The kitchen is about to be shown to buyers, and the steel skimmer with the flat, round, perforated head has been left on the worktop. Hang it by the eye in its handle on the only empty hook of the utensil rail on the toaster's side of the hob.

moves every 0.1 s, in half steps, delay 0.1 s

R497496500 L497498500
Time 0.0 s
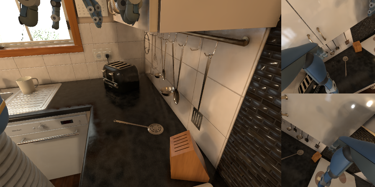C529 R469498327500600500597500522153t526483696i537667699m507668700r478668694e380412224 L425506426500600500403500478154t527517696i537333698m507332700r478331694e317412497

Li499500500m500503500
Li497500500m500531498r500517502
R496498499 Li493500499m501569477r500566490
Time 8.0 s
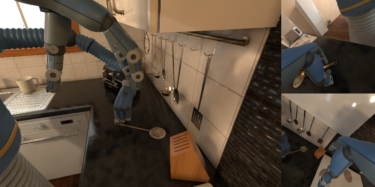C529 R469533327500600500598500522153t526483696i537667699m507668700r478668694e379447224 L465647427499600499520501598015t529454676i531396678m511430620r482435607e387523467

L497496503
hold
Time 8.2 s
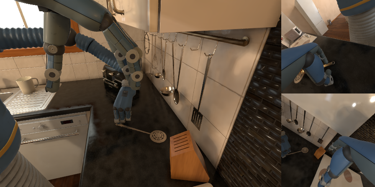C529 R469533327500600500598500522153t526483696i537667699m507668700r478668694e380447224 L465647427500600500520500598015t529454676i531396678m511430620r482435607e387522467

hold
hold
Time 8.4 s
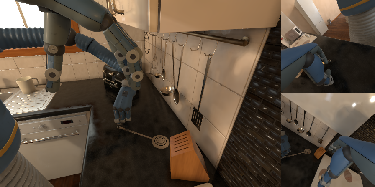C529 R469533327500600500598500522153t526483696i537667699m507668700r478668694e380447224 L465647427500600500519500598015t529454676i531396678m511430620r482435607e387522467

L503496486500504500500
L510496470500508500500
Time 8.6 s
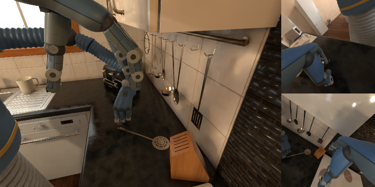C529 R469533327500600500598500522153t526483696i537667699m507668700r478668694e380447224 L465647427500600500519500598015t529454676i531396678m511430620r482435607e387522467

L519498446500514500500
L525498435500516500500
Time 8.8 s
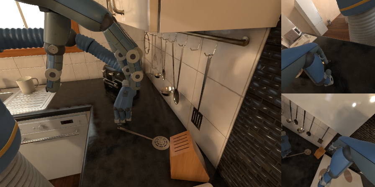C529 R469533327500600500598500522153t526483696i537667699m507668700r478668694e380447224 L466647425500600500521500598015t529454676i531396678m511430620r482435607e388523465

L522500440500516500500
L515498456501512499500
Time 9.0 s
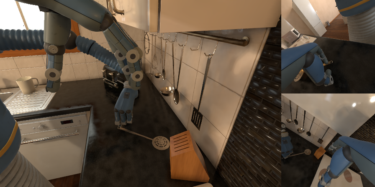C529 R469533327500600500598500522153t526483696i537667699m507668700r478668694e380447224 L468647420500600499526501597015t529454676i531396678m511430620r482435607e391527459

L504498479
hold
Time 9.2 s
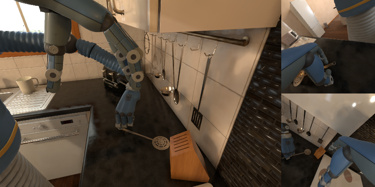C529 R469533327500600500598500522153t526483696i537667699m507668700r478668694e380447224 L470647415499600500530501595015t529454676i531396678m511430620r482435607e392530453

hold
hold
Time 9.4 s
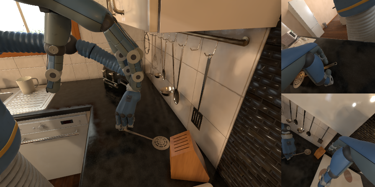C529 R469533327500600500598500522153t526483696i537667699m507668700r478668694e380447224 L471647414500600500531500595015t529454676i531396678m511430620r482435607e393530452

hold
L503494486500502500500
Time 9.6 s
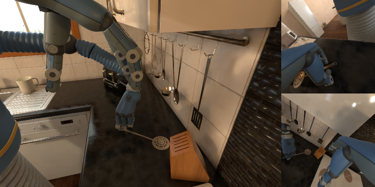C529 R469533327500600500597500522153t526483696i537667699m507668700r478668694e380446224 L470647414500600500531500595015t529454676i531396678m511430620r482435607e393530452

L507494473500506500500
L508494463
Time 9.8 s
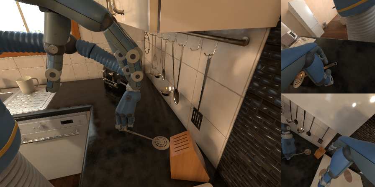C529 R469533327500600500598500522153t526483696i537667699m507668700r478668694e380447224 L471647414500600500531500595015t529454676i531396678m511430620r482435607e393530452

L505496466500506500500
L500496480
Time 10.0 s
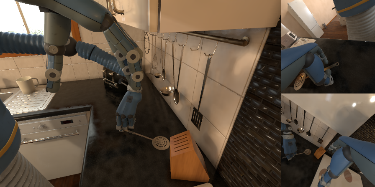C529 R469533327500600500598500522153t526483696i537667699m507668700r478668694e380447224 L472647410500600500534501594015t529454676i531396678m511430620r482435607e394533447

hold
hold
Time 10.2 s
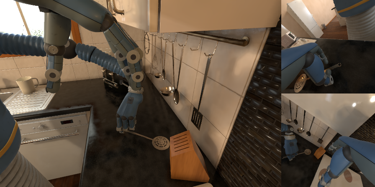C529 R469533327500600500598500522153t526483696i537667699m507668700r478668694e380447224 L473647408500600500535501594015t529454676i531396678m511430620r482435607e394536444

hold
L492494500
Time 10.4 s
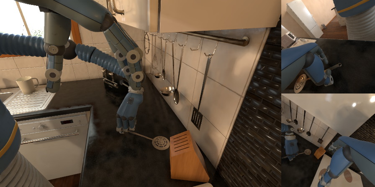C529 R469533327500600500597500522153t526483696i537667699m507668700r478668694e380446225 L473647408499600500535500594015t529454676i531396678m511430620r482435607e394536443

hold
L490498499
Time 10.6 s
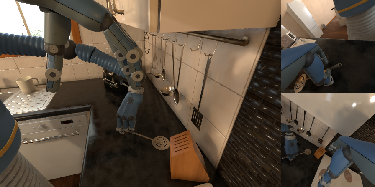C529 R469533327500600500598500522153t526483696i537667699m507668700r478668694e380447224 L473647408500600500535501594015t529454676i531396678m511430620r482435607e394535444

L489504500
L490508502501502499500
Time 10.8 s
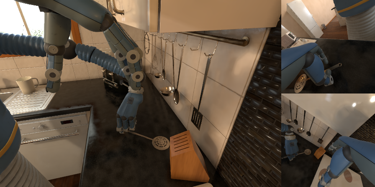C529 R469533327500600500598500522153t526483696i537667699m507668700r478668694e380447224 L473647408500600500535500594015t529454676i531396678m511430620r482435607e394535443

L490510502
L490508502
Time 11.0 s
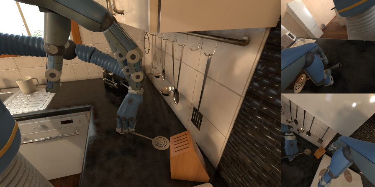C529 R469533327500600500598500522153t526483696i537667699m507668700r478668694e380447224 L473648408500600500535500594015t529454676i531396678m511430620r482435607e394536443

L490508502
L490510502
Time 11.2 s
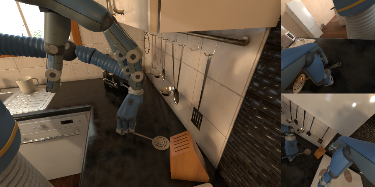C529 R469533327500600500598500522153t526483696i537667699m507668700r478668694e380447224 L473649408500600500536500593015t529454676i531396678m511430620r482435607e394538442

L489510500
L489510500
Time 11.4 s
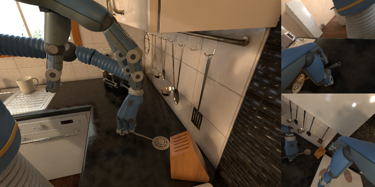C529 R469533327500600500598500522153t526483696i537667699m507668700r478668694e380447224 L473651408500600500536500593015t529454676i531396678m511430620r482435607e394540441

L489508500
L490508502
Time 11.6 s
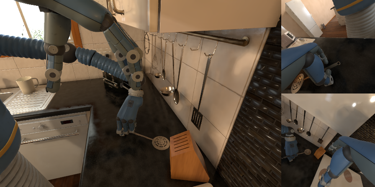C529 R469533327500600500598500522153t526483696i537667699m507668700r478668694e380447224 L473652408500600500536500593015t529454676i531396678m511430620r482435607e394540441

L489508503
L487492502
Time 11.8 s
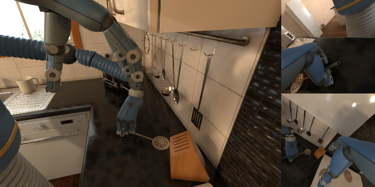C529 R469533327500600500598500522153t526483696i537667699m507668700r478668694e380446224 L473652408500600500536500593015t529454676i531396677m511430620r482435607e394542440

L487492502i499499502
hold
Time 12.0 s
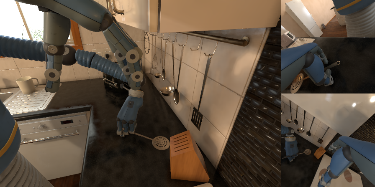C529 R469533327500600500598500522153t526483696i537667699m507668700r478668694e380446224 L473652408500600500536500593015t529454676i532396677m511430620r482435607e394543440

hold
hold
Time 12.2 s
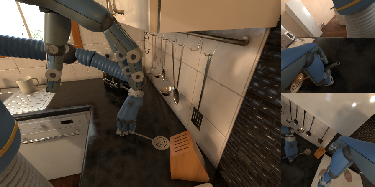C529 R469533327500600500598500522153t526483696i537667699m507668700r478668694e380447225 L473652408500600500536500593015t529454676i531396678m511430620r482435607e394541441

hold
Lt500495500i500505500
hold
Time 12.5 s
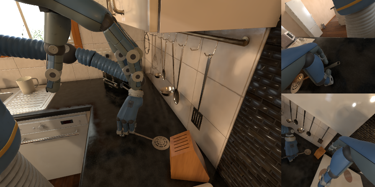C529 R469533327500600500598500522153t526483696i537667699m507668700r478668694e380447224 L473652408500600500536500593015t529454676i531396678m511430620r482435607e394541441

Li501505500
Lt500498500i501505500
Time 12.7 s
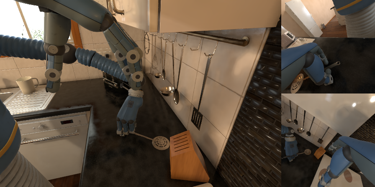C529 R469533327500600500598500522153t526483696i537667699m507668700r478668694e380447224 L473652408500600500536500593009t529450676i532399678m511430620r482435607e394541441

Li500505500
Lt500498500i500505500
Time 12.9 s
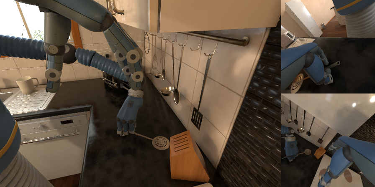C529 R469533327500600500598500522153t526483696i537667699m507668700r478668694e380447224 L473652408500600500536500593007t529449676i532402678m511430620r482435607e394541441

Lt500497500i500505501
Lt500496500i501505501
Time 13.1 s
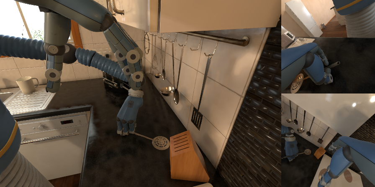C529 R469533327500600500598500522153t526483696i537667699m507668700r478668694e380447224 L473652408500600500536500593004t529448676i532405678m511430620r482435607e394541441

Lt500496500i501505500
Lt500496500i501506500
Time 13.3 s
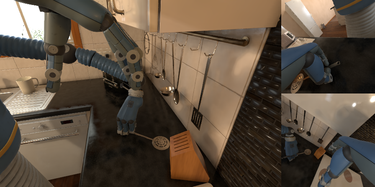C529 R469533327500600500598500522153t526483696i537667699m507668700r478668694e380447224 L473652408500600500536500593000t529446676i533408679m511430619r482435607e394541441

Lt500496500i500505500
Lt500499499i500502499m500500499r500500499
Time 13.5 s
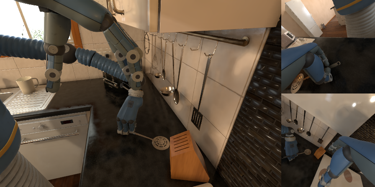C529 R469533327500600500598500522153t526483696i537667699m507668700r478668694e380447224 L473652408500600500536500593000t529444677i533410679m511430620r482435607e394541441

Lt501496497i501503497m500500496r500499496
Lt501494496i501505496m500501495r500500495
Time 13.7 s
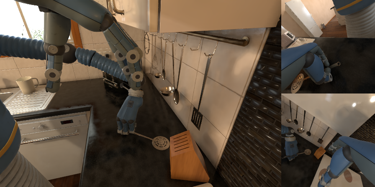C529 R469533327500600500598500522153t526483696i537667699m507668700r478668694e380447224 L473652408500600500536500593000t529445677i533411680m511430619r482435607e394541441

Lm500501495r500500495
Lm500500495r500500495
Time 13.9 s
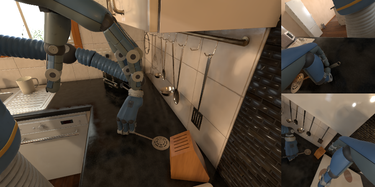C529 R469533327500600500598500522153t526483696i537667699m507668700r478668694e380447225 L473652408500600500536500593000t529445676i533411679m511430616r482435603e394541441

Li501506498m500500495r500500495
Lm500500495r500499496
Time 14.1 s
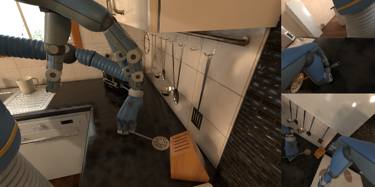C529 R469533327500600500598500522153t526483696i537667699m507668700r478668694e380447224 L473652408500600500536500593000t529445676i533411678m511431613r482435600e394541441

Lm500500495r500499496
Lm500500495r500499496
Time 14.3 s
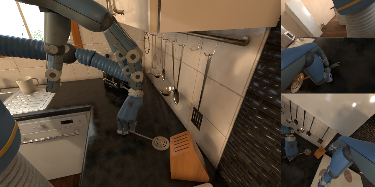C529 R469533327500600500598500522153t526483696i537667699m507668700r478668694e380447224 L473652408500600500536500593000t529445676i533411679m511431609r482435597e394541441

L487492496500498500500m500500495r500499496
L484488487501494501500
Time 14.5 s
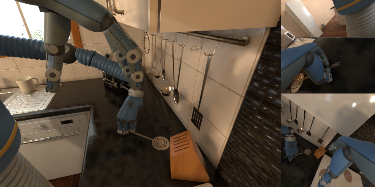C529 R469533327500600500598500522153t526483696i537667699m507668700r478668694e380447224 L473652408500600500536500593000t529445676i533411679m511431606r482434594e394541441

L478478471503486506500t501493497m500498497r500498497
L471464449504476510500
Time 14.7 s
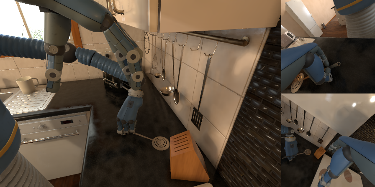C529 R469533327500600500598500522153t526483696i537667699m507668700r478668694e380447224 L473652407500600500535500594000t529445676i533411679m511431603r482433592e394539442

L464452428504466516500
L461442411504458518500
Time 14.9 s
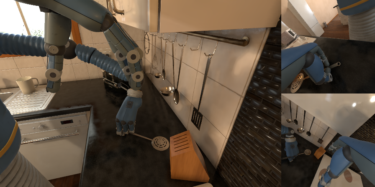C529 R469533327500600500598500522153t526483696i537667699m507668700r478668694e380447224 L471650404497600502529499596000t529445676i533411679m511429602r482432590e395533444

L461438400503452523500
L462438396502450524500
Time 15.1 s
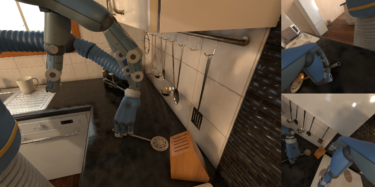C529 R469533327500600500598500522153t526483696i537667699m507668700r478668694e380447224 L468646396491600503517498599000t529445676i533411679m511429602r482432590e395525446

L466438394499450527500
L472440394497452525500
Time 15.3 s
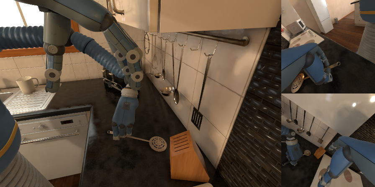C529 R469533327500600500598500522153t526483696i537667699m507668700r478668694e380447224 L464641387483599503502497600000t529445676i533411679m511429602r482432590e395517445

L479440393495452526500
L485442393493452524500
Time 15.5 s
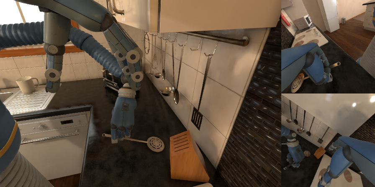C529 R469533327500600500598500522153t526483696i537667699m507668700r478668694e380446225 L461636378475597501487496599000t529445676i533411679m511429602r482432590e395512443

L490442395490450524500
L496442395489450523500
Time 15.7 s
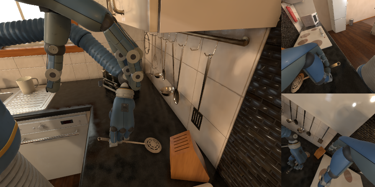C529 R469533327500600500597500522153t526483696i537667699m507668700r478668694e380446225 L459631368468595496473495596000t529445676i533411679m511429602r482432590e395508441

L505444398486450523500
L514444402485450521500
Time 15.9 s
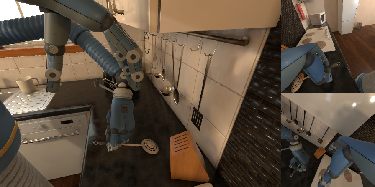C529 R469533327500600500598500522153t526483696i537667699m507668700r478668694e380446225 L459626359463592488459495591000t529445676i533411679m511429602r482432590e395504439

L523446408485450521500
L529446413483450520500
